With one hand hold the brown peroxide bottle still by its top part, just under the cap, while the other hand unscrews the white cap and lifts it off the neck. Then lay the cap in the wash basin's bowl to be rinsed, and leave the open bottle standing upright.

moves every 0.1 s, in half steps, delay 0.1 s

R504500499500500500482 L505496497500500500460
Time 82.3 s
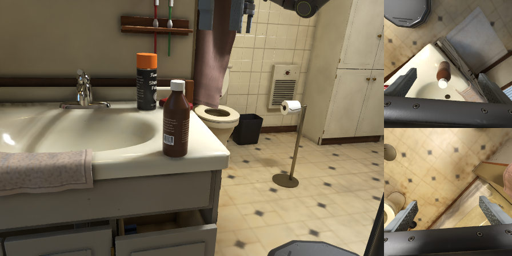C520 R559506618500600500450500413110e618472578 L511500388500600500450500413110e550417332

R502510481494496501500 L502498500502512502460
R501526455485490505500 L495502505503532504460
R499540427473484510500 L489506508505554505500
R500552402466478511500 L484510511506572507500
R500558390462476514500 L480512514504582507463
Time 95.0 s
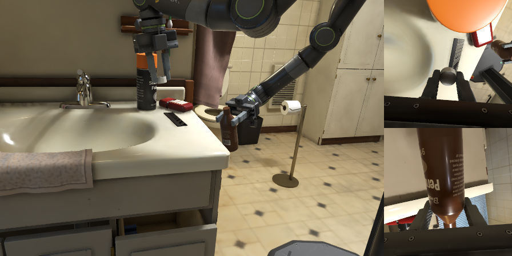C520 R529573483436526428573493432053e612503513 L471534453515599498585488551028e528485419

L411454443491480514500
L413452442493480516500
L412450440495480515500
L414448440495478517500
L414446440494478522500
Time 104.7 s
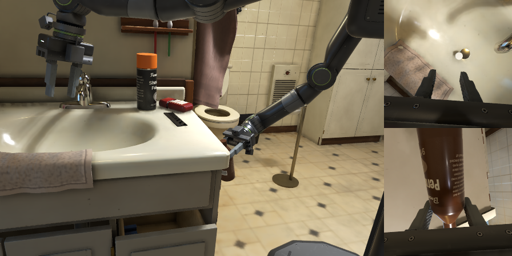C520 R529600483436526428573493432053e616532511 L423540421482598490559519579042e506479414

R502454500e491456506 L508454500e497448507
R504454501e493456506 L508454500e497448507
R504454501e493454506 L508454500e497448507
R504454501e491454506 L508454500e498448509
R502454500e491454506 L508452500e496448509
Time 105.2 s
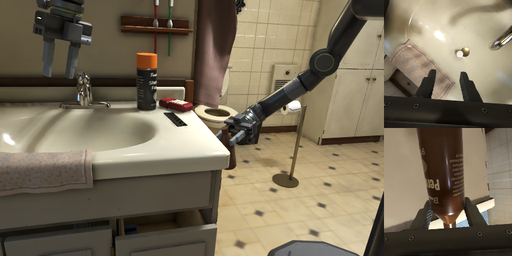C520 R529588483436526428573493432053e615520511 L423529421482598490559519579042e506467414

R502456500e491456506 L508454500e497448507
R504456501e493458504 L508456500e497450507
R504456501e493456506 L508456500e498450509
R504460501e484452509 L508460500e496448509
R504466499e471446518 L510468500e497446513
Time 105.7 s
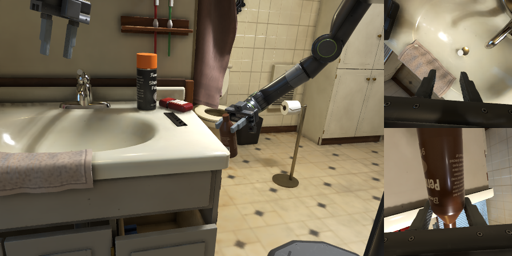C520 R529576483436526428573493432053e614509512 L423516421482598490559519579042e506456414

R504476501e477460515 L508476500e496458511
R502484502e487480507 L508484500e496474509
hold
hold
L510492498
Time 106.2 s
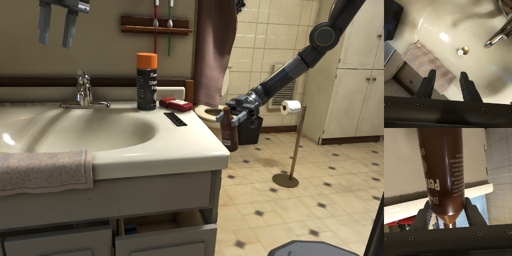C520 R529573483436526428573493432053e612504513 L423514421482598491559519579042e506451415

hold
hold
L532506516500504492506
R504494501 L558520533499510484500
L581532547498514478500
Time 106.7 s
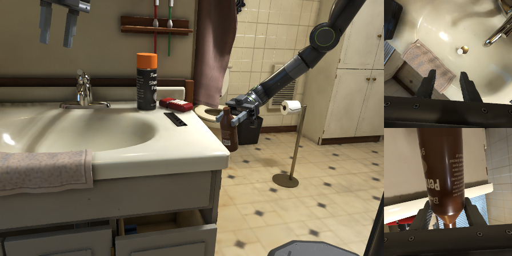C520 R529573483436526428573493432053e612504513 L428516424487599491563515576042e508456415

L597538556499516474500
L604540558501518473500
L604540560501520475500
L605540562502520479500
L602538561505520483500
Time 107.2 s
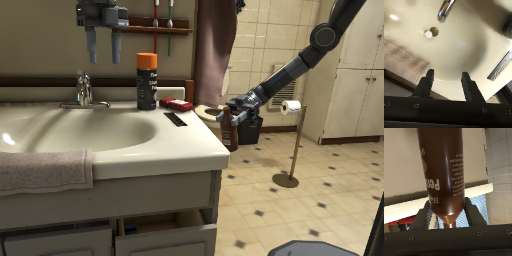C520 R529573483436526428573493433053e612504513 L455528441508599491577500564048e519475417

L602538561505520485500
L604536560505518487500
L604534558508516488500
L602534559508516490500
L602534559508514490500
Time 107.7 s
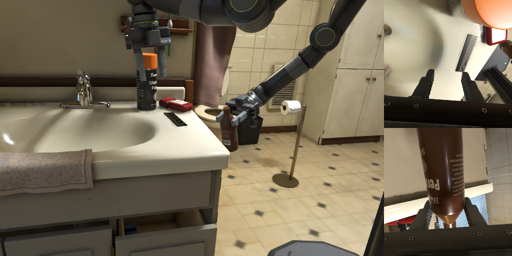C520 R529573483436526428573493433053e612504513 L479537455517598494585488551048e535491422

L604534558511512492500
L604534558513510493500
L601534557513508493500
L601536557511506496500
L601536557512502498500
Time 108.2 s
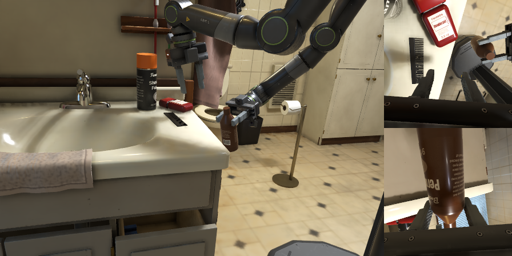C520 R529573483436526428573493433053e612504513 L507547472524597503589477540048e557503429

L599538555514498499500
L590542549513498502500
L564546536509498502500
L537546521505496503500
L518542511
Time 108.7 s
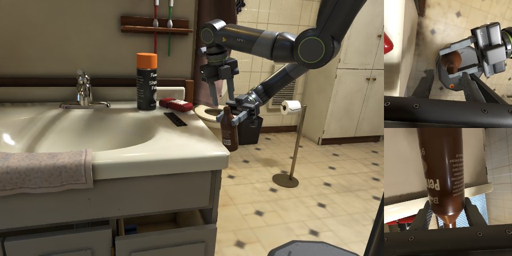C520 R530573483436526428573493433053e612504513 L529559484523597513589474538048e577507435

L511532504502500502460
L506516501502500500460
L504504499500500500460
L502498500500500500460
L502498500500500500470
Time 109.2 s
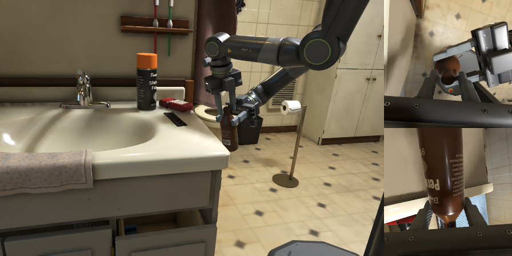C520 R529573483436526428573493433053e612504513 L531565486522597514588474539023e578507435

hold
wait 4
R504496499500500500536
hold
hold
hold
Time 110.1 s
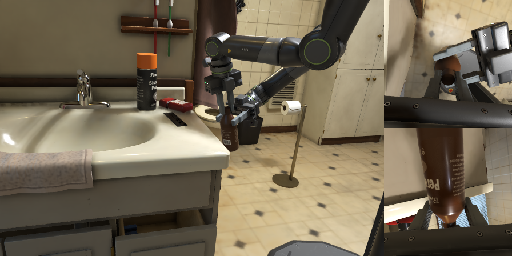C520 R529573483436526428573493433054e612504513 L531565486523596514588474539023e578507435

hold
hold
hold
hold
R507496505 L500486490502500500500
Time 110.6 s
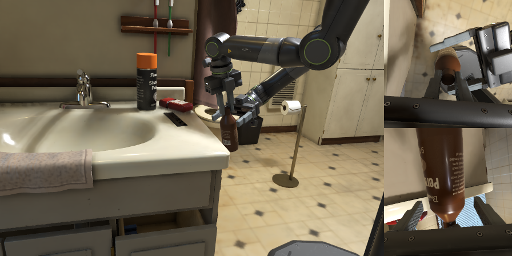C520 R529573483436526428573493433090e612504513 L531566485522597513588474539023e578507435

R515492513 L495470475506498499500
R525488523 L491452455508498500500
R533484532 L488434439510498500500
R536482538 L484424430511500502500
R536484538 L481424426511504506500
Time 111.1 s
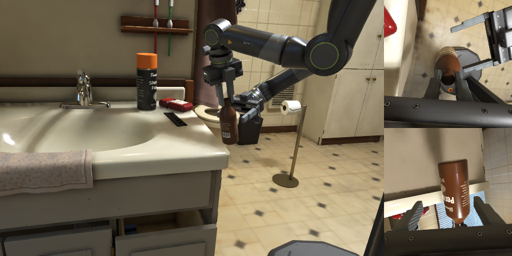C520 R537570491436526428573493432090e624508512 L527549470521595522589472537023e577510422

R531486530 L481426426510510508500
R520490520 L479428425510514508500
R513494512 L476430421508516509500
L473434420506518509500
L471440416503516505500
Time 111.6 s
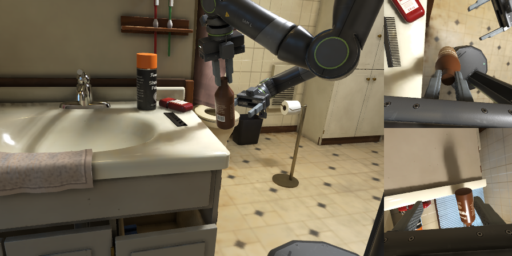C520 R541568496436526428573493433090e630510513 L521532451517595527594477523023e567507396

R502498500 L466448413497514505500
L457456411491510506500
L449466410485502507500
L443478410482494510500
L441486410480488510500
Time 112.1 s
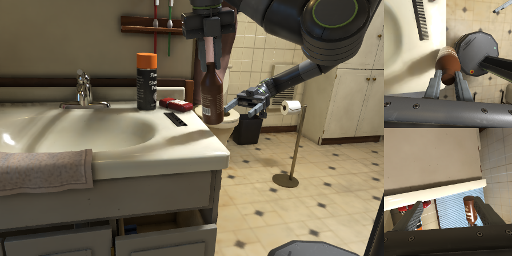C520 R541568495436526428573493433090e630510513 L506522423511598515597486522023e552493371

L441496410478484511500
L439504412478482513500
L450512426482482512500
L465520450488486511500
L483526475493492507500
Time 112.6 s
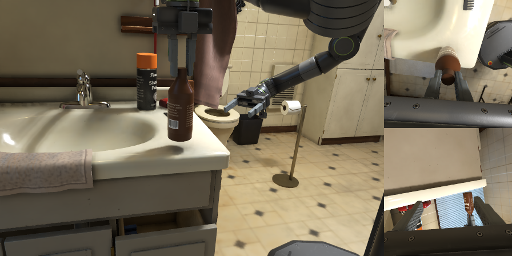C520 R541568495436526428573493433090e630510513 L492526404500600500593500537023e549484361

L498530492498496502500
L504526501500498500533
L505510503500500500500
L504500501
hold
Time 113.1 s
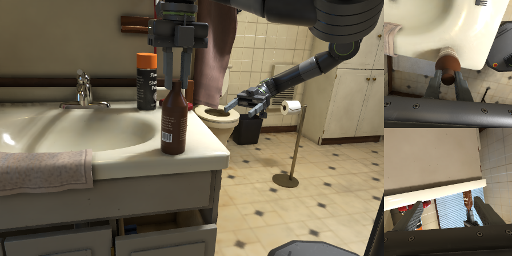C520 R541568495436526428573493433090e630509513 L492530404500600500592500538025e551487362

hold
hold
hold
hold
hold
hold
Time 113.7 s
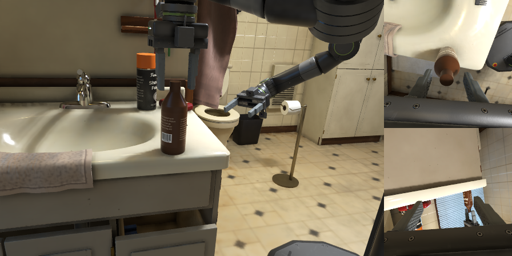C520 R541568495436526428573493433090e630510513 L492530404500600500592500538056e551487362

L502478502
L502456502500500500514
L502436500
L504426499500500500540
L504428501500500500540
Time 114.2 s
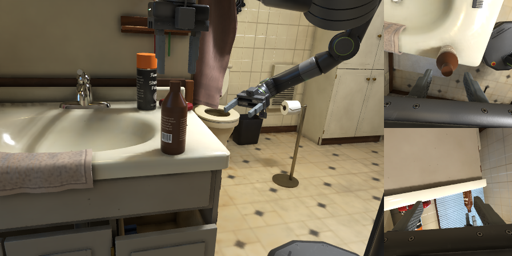C520 R541568495436526428573493433090e630510513 L492516404500600500592500538068e547480358

L502440502500500500539
L502458502
L502472502
hold
hold
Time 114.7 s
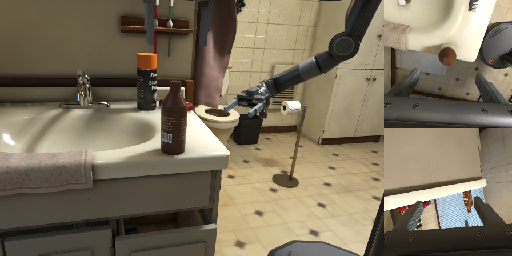C520 R541568495436526428573493433090e630510513 L492508404500600500592500538099e542474356

hold
L504498499
hold
hold
L504498501
hold
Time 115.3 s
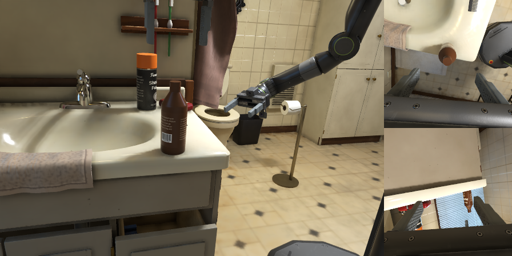C520 R541568495436526428573493433090e630510513 L492508404500600500592500538099e543474355

hold
hold
hold
hold
hold
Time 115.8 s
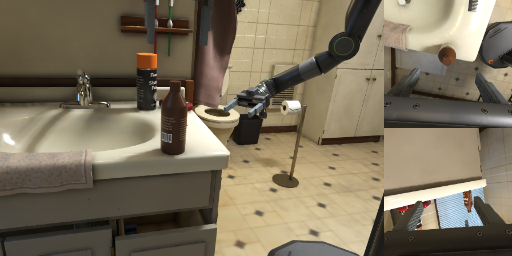C520 R541568495436526428573493433090e630510513 L492508404500600500592500538099e543474355

done
